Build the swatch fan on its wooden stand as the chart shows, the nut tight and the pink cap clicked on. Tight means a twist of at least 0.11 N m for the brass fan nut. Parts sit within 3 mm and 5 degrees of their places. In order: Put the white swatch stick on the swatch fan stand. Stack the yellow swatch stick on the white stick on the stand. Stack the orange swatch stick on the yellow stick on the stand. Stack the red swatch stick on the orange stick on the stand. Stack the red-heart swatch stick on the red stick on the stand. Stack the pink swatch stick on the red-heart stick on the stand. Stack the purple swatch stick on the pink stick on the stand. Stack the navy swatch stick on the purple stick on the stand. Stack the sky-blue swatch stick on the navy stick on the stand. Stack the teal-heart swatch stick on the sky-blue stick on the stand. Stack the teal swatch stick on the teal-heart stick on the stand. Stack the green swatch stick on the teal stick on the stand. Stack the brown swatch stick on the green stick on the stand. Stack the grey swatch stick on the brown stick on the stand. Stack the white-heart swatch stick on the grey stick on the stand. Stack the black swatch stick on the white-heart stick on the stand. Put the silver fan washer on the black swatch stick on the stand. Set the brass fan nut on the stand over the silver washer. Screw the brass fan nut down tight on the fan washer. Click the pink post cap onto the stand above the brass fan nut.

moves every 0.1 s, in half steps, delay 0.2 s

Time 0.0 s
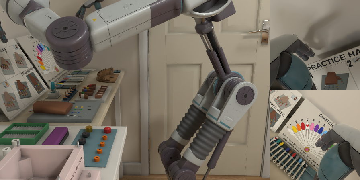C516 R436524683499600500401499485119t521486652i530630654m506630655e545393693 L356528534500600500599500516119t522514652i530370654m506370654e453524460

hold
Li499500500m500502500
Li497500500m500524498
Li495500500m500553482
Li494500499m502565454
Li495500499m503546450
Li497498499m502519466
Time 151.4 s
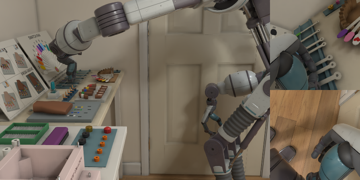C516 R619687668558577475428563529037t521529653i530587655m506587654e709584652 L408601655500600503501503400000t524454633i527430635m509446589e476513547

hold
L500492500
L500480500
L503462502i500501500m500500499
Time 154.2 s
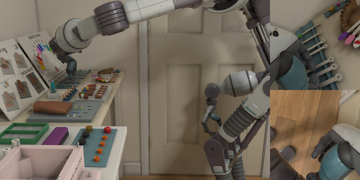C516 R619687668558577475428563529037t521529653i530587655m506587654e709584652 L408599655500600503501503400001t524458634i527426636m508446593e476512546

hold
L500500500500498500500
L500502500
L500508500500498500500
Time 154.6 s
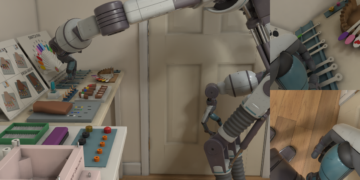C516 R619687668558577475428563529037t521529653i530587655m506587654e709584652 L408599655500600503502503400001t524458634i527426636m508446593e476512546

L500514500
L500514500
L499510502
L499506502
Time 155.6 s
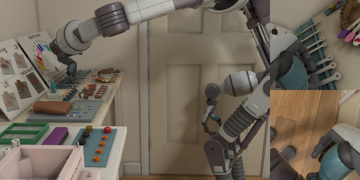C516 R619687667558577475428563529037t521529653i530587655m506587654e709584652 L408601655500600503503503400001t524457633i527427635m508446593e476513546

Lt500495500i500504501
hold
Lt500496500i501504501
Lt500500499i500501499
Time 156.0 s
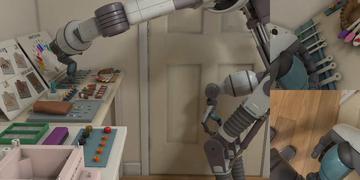C516 R619687667558577475428563529037t521529653i530587655m506587654e709584652 L408601655500600503503503400000t524454633i527429635m508446593e476513546

Lt500499498i500502498m500500497
Lm501501496
Lt501497499m501500496
Li500502500m500500496
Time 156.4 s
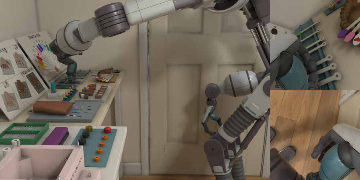C516 R619687667558577475428563529037t521529653i530587655m506587654e709584652 L408602655500600503503503400000t524454633i527430635m508446591e476513546

L500502500
L500492500
L502478501e496482495
L505460503m500499499
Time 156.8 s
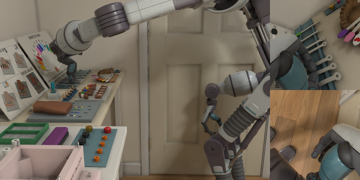C516 R619687667558577475428563529037t521529653i530587655m506587654e709584652 L408601655500600503503503400000t524454633i527430635m508446587e476513546

L511446505
L522434510500498500500
L535428516500496500500
L556432524499496502500e499454473
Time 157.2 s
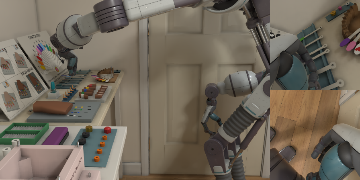C516 R619687668558577475428563529037t521529653i530587655m506587654e709584652 L411590656499600503504503400000t524454633i527430636m508445586e475507542

L575444532499494502500
L588462541498492503500
L591480543498490503500
L588492541499492502500e499482497
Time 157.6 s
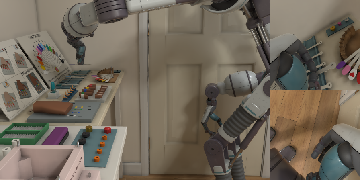C516 R619687667558577475428563529037t521529653i530587655m506587654e709584652 L423579662498600502508503400000t524454633i527430636m508445586e475500538

L579496537499492502500
L567502529499494502500
L556508524
L538508518502498501500
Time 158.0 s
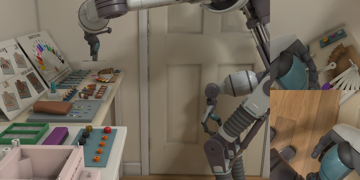C516 R619687668558577475428563529037t521529653i530587655m506587654e709584652 L441577670495600501514501401000t524454633i527430636m508445586e475496537

L526508512
L511506505
hold
L500502500
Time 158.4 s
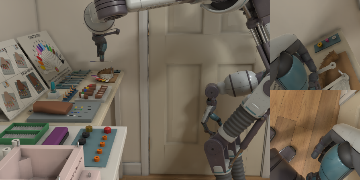C516 R619687668558577475428563529037t521529653i530587655m506587654e709584652 L449578674494600501515502401000t524454633i527430636m508445586e475497538

hold
hold
hold
L501510498498504499500
L502518497498510499500
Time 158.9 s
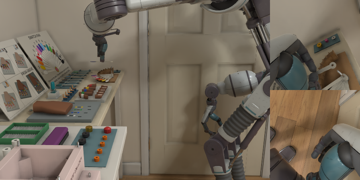C516 R619687668558577475428563529037t521529653i530587655m506587654e709584652 L449579674494600501515502401000t524454633i527430636m508445586e475498538

L501522498e498504506
L498520499e499500502
L498518499
L500514500
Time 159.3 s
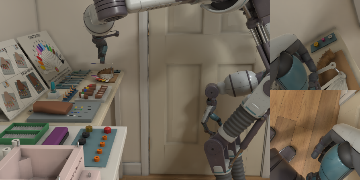C516 R619687668558577475428563529037t521529653i530587655m506587654e709584652 L449582674495600501511501401000t524454633i527430636m508445586e475498539

L500510500
L500506500
L500504500
L501502503
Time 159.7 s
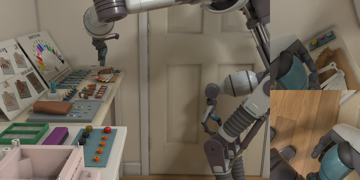C516 R619687668558577475428563529037t521529653i530587655m506587654e709584652 L449585673495600501511501401000t524454633i527430636m508445586e475499540

L499502502
L498502499
L499502497
L502502497
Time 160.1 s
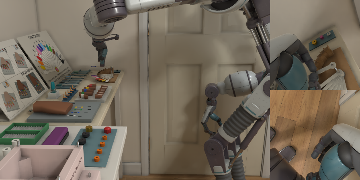C516 R619687668558577475428563529037t521529653i530587655m506587654e709584652 L449586674495600501511501401000t524454633i527430636m508445586e475500540

L503502499
hold
L501502503
hold
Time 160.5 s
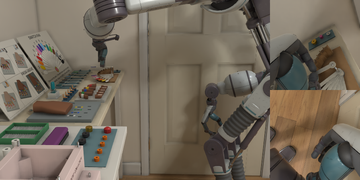C516 R619687667558577475428563529037t521529653i530587655m506587654e709584652 L449586673495600501511501401000t524454633i527430636m508445586e475500540

L500504500
hold
L500504500
hold
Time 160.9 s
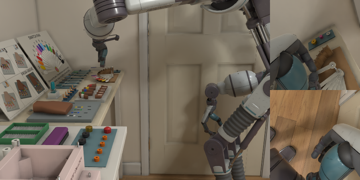C516 R619687668558577475428563529037t521529653i530587655m506587654e709584652 L449587674495600501511501401000t524454633i527430636m508445586e475500540

hold
hold
L501504498503500509500
L501512498505500515500
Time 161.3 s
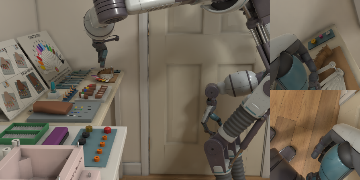C516 R619687668558577475428563529037t521529653i530587655m506587654e709584652 L449587674495600501511501401000t524454633i527430636m508445586e475500540

L501530498505500510500
L500542500
L500532500
hold
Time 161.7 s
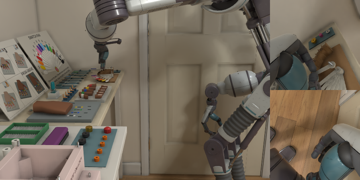C516 R619687667558577475428563529037t521529653i530587655m506587654e709584652 L449590673488599503510504401000t524454633i527430636m508445586e476502539

hold
hold
L500502500499500509500
L503504499500500519500
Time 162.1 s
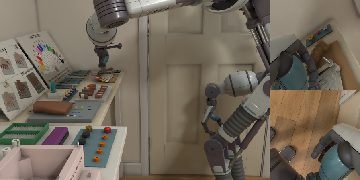C516 R619687668558577475428563529037t521529653i530587655m506587654e709584652 L449594673488599504510505401000t524454633i527430636m508445586e476504539

L503504499499500523500
L503502499500500522500
L502504501500500514500
L500508500
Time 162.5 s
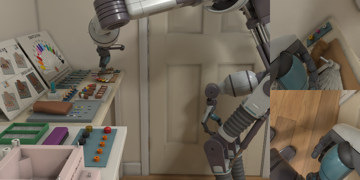C516 R619687668558577475428563529037t521529653i530587655m506587654e709584652 L449595673477597503510505401000t524454633i527430636m508445586e477506538

L500508500
L500506500e499496502
hold
hold
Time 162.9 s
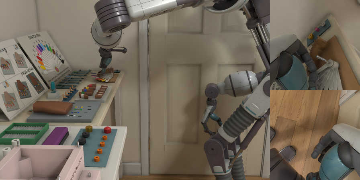C516 R619687668558577475428563529037t521529653i530587655m506587654e709584652 L449596673471596503509506401000t524454633i527430636m508445586e477508538

hold
hold
hold
Lt500499500
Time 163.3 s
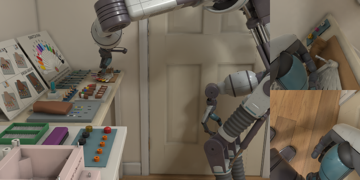C516 R619687668558577475428563529037t521529653i530587655m506587654e709584652 L449596673471596503509506401000t524454633i527430636m508445586e477507538

Li500501500
Lt500501500i500499500
hold
Lt500502500i500498500
Lt500502500i500497500m500500503
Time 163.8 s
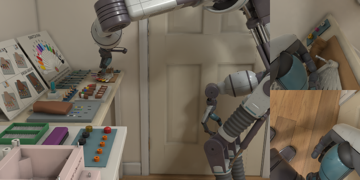C516 R619687668558577475428563529037t521529653i530587655m506587654e709584652 L449596673471596503509506401000t524454634i527430636m508445586e477507538

Lm500501504
Lm500500504
L500498500m500500502
L500486500m500500501
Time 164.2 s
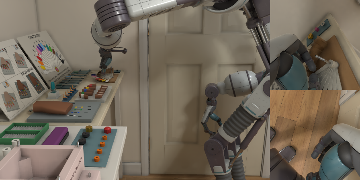C516 R619687668558577475428563529037t521529653i530587655m506587654e709584652 L449596673471596503509506401000t524456634i527427636m508446588e477507538

L500470500m500500502
L498454499
L493444500499500497500m500500502
L470442506501502491500
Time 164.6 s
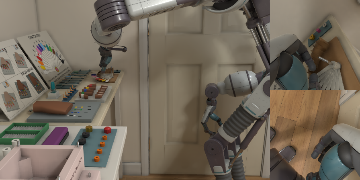C516 R619687668558577475428563529037t521529653i530587655m506587654e709584652 L449592673471596503509506401000t524456634i527426636m508446591e477505537

L444448513500506486500
L417466518497508479500e485482538
L400486521498508475500e484506554
L396506520498506475500
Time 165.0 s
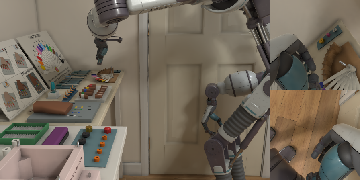C516 R619687667558577475428563529037t521529653i530587655m506587654e709584652 L443581674476597504508506400000t524456634i527426636m508446593e475499538

L401516519498506477500
L420534517500506481500
L438552515500504488500
L458560509499500494500
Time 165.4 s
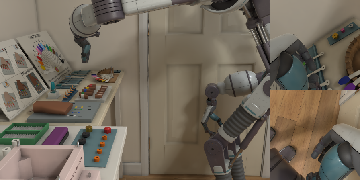C516 R619687668558577475428563529037t521529653i530587655m506587654e709584652 L422581679494600503503503400000t524456634i527426636m508446593e472503552

L476554504e503524533
L487544501e501516520
L492530502
L497518501
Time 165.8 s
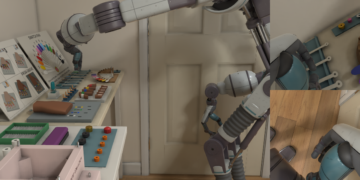C516 R619687668558577475428563529037t521529653i530587655m506587654e709584652 L412593681501600502502502400000t524456634i527426636m508446593e472511564

hold
hold
hold
L498508499502502501500
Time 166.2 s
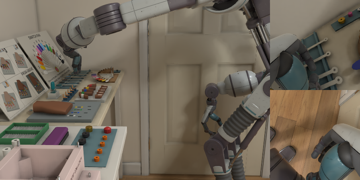C516 R619687668558577475428563529037t521529653i530587655m506587654e709584652 L411597681500600502502502400000t524456634i527426636m508446593e472513566

L496516499
L496520499
L496516499
L498514499
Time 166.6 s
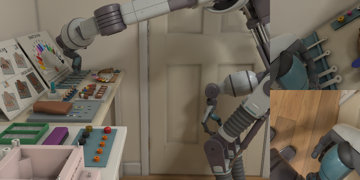C516 R619687667558577475428563529037t521529653i530587655m506587654e709584652 L411598681500600503501503400000t524456634i527426636m508446593e473515566

L500510500
hold
L500504500
hold
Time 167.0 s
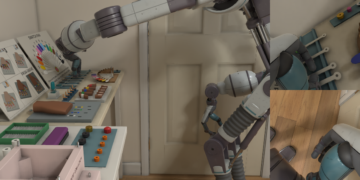C516 R619687668558577475428563529037t521529653i530587655m506587654e709584652 L410601681500600503501503400000t524456633i527426636m508446593e473516567

hold
Lt500499500i500502499
Lt500496500i500506499
Lt500496500i500505500
Lt500496500i501505500
Lt500500499i500501498
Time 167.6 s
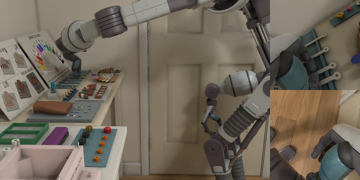C516 R619687667558577475428563529037t521529653i530587655m506587654e709584652 L410601681500600503501503400000t524454633i527429635m508446593e473516567

Lt500500499i500502498m500500497
Lm500501496
Lt500498499i500503499m500500496
Lm500500496
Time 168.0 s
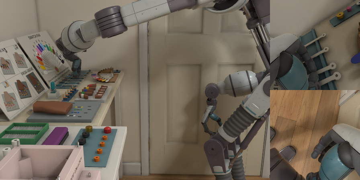C516 R619687668558577475428563529037t521529653i530587655m506587654e709584652 L410602681500600503501503400000t524454633i527430635m509446592e473517567

hold
hold
L500490500
L500478500
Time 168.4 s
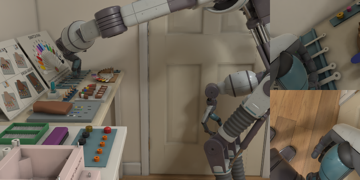C516 R619687668558577475428563529037t521529653i530587655m506587654e709584652 L410602681500600503501503400000t524454633i527430636m509446586e473517567

L503462499
L509452497e493468481
L519438496
L531430496500502500500
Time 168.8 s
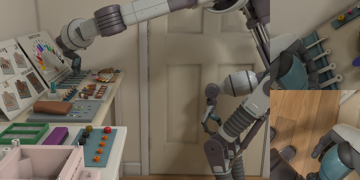C516 R619687668558577475428563529037t521529653i530587655m506587654e709584652 L410597681500600503501503400000t524454633i527430636m509446586e473515566

L549434494499504502500
L568440492499504502500
L586458489498504503500e503464444
L594476487498504503500e506468447
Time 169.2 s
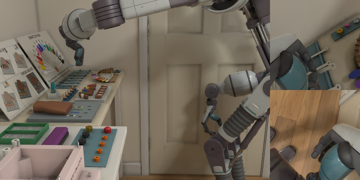C516 R619687668558577475428563529037t521529653i530587655m506587654e709584652 L417583680498600503500503400000t524454633i527430636m509446586e472506557

L589488489501506503500e508480455
L579494489501506503500
L566504490
L552506493
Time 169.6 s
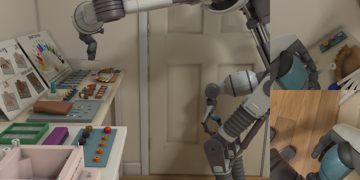C516 R619687668558577475428563529037t521529653i530587655m506587654e709584652 L436576677495600503497502400000t524454633i527430636m509446586e473500546

L537508495
L524510499500502500500
L512506500
hold
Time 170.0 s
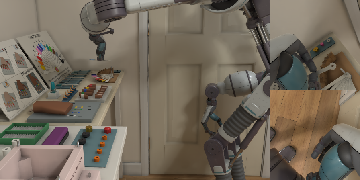C516 R619687668558577475428563529037t521529653i530587655m506587654e709584652 L448578676494600502496502400000t524454633i527430636m509446586e474499541

hold
L501512498498498499500
L503524499
L502526501498498499500
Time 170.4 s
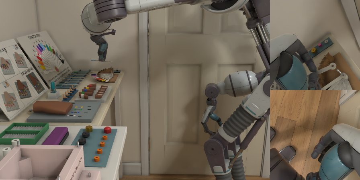C516 R619687668558577475428563529037t521529653i530587655m506587654e709584652 L449578676494600502495502400000t524454633i527430636m509446586e474500541

L499522502t501498500m500499499e498502506
L500516500
L500512500
L500510500
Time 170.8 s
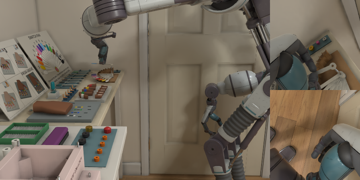C516 R619687668558577475428563529037t521529653i530587655m506587654e709584652 L449583676495600501496501400000t524454633i527430636m509446586e474501542

L498508499
L499504502
hold
L500502500
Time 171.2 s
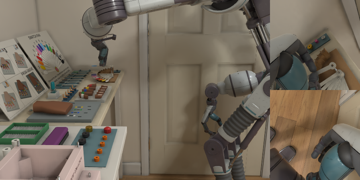C516 R619687668558577475428563529037t521529653i530587655m506587654e709584652 L449586676495600501496501400000t524454634i527431636m509445585e474502543

hold
L499502497
hold
L501502498
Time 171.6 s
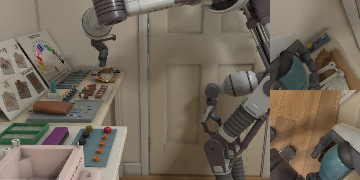C516 R619687668558577475428563529037t521529653i530587655m506587654e709584652 L449586676495600501496501400000t524454634i527431636m509445585e474502543

L502502501
hold
L499502502
L500504500
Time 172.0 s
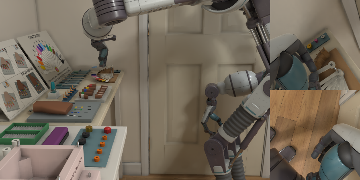C516 R619687668558577475428563529037t521529653i530587655m506587654e709584652 L449586676495600501496501400000t524454634i527431636m509445585e474502543

L500506500
hold
hold
hold
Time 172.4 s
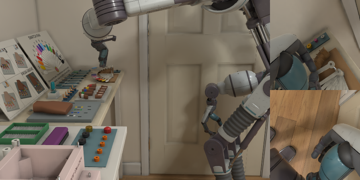C516 R619687668558577475428563529037t521529653i530587655m506587654e709584652 L449587676495600501496501400000t524454634i527431636m509445585e474503543

L502494501501502510500
L502490501504504519500
L502488501504504524500
L503490499502502523500
